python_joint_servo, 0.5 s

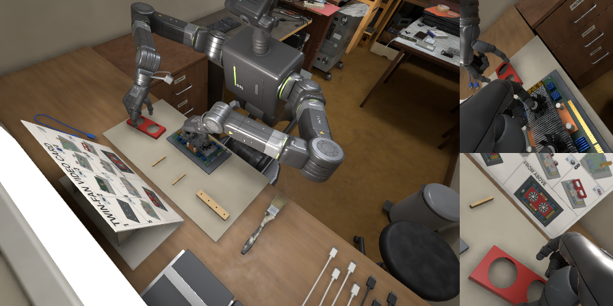R joints 125 63 -104 124 71 -64 55, 501 -215 861, 1 0 -100, 97 22 1, 47, tips 15 4 125, 15 89 125, 6 44 74, -10 40 66, -21 39 60. L joints 114 37 -92 115 108 -54 -15, 418 9 865, 1 -1 -100, -1 100 -1, 42, tips 14 -7 117, 15 -85 118, 7 -43 74, -10 -40 66, -21 -39 60. Torso joints 140. Base. Camera 786 416 1531, -48 -33 -81, -66 75 9
right.servo_j([2.176, 1.093, -1.821, 2.168, 1.236, -1.124, 0.952])
right.gripper.move(0.047)
right.move_thumb(0.015, 0.004, 0.125)
right.move_index(0.015, 0.089, 0.125)
right.move_middle(0.006, 0.044, 0.074)
right.move_ring(-0.010, 0.040, 0.066)
right.move_little(-0.021, 0.039, 0.060)
left.servo_j([1.983, 0.652, -1.599, 2.002, 1.882, -0.946, -0.264])
left.gripper.move(0.042)
left.move_thumb(0.014, -0.007, 0.117)
left.move_index(0.015, -0.085, 0.118)
left.move_middle(0.007, -0.043, 0.074)
left.move_ring(-0.010, -0.040, 0.066)
left.move_little(-0.021, -0.039, 0.060)
torso.move(0.140)
base.move(0.000, 0.000, 0.000)

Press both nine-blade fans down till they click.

right.servo_j([2.180, 1.092, -1.818, 2.166, 1.242, -1.127, 0.948])
left.servo_j([1.967, 0.639, -1.622, 1.994, 1.861, -0.954, -0.266])
left.move_thumb(0.016, -0.007, 0.119)
left.move_index(0.015, -0.086, 0.119)
torso.move(0.138)
